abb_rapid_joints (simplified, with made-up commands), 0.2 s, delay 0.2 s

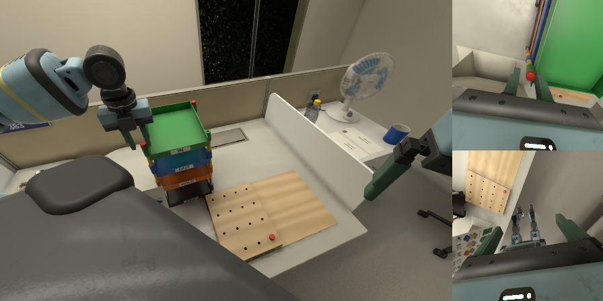R joints 113 29 -62 116 -69 114 -87, 346 -116 455, 0 0 -100, 0 -100 0, 110. L joints 138 94 -110 125 95 -102 -95, 312 450 327, 1 1 -100, 80 -60 0, 31. Torso joints 483. Base. Head 32 44. Camera 126 43 660, 61 38 -69, 53 -85 0
T_ROB_R: MoveAbsJ [112.6,29.4,-62.4,115.9,-69.4,114.5,-87.2], v10, fine, tool0;
T_ROB_R: g_MoveTo 110.0;
T_ROB_L: MoveAbsJ [138.4,93.6,-109.9,125.4,95.3,-101.7,-94.6], v10, fine, tool0;
T_ROB_L: g_MoveTo 30.5;
Set_torso [483.3];
Set_base [0.0,0.0,0.0];
Set_head [32.1,44.0];

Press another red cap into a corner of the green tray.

T_ROB_R: MoveAbsJ [112.5,29.5,-62.4,115.9,-69.4,114.4,-87.3], v10, fine, tool0;
T_ROB_L: MoveAbsJ [138.8,92.4,-108.9,125.2,96.6,-102.5,-93.5], v50, fine, tool0;
T_ROB_L: g_MoveTo 33.5;
Set_base [-0.1,0.0,0.0];
